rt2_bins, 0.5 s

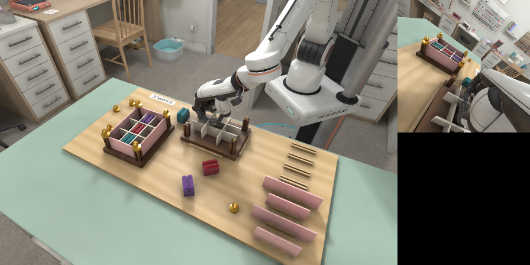R 596 162 62, 2 -1 -100, 60 -80 2, 0, tips 24 56 154, 26 76 156, 9 64 89, -15 61 80, -31 58 75. Camera 853 740 632, -25 -67 -70, -94 35 1

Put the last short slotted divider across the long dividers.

0 128 128 121 121 121 127 255 128 128 128 128 128 128 128 128 128 128 128 128 128 128 128
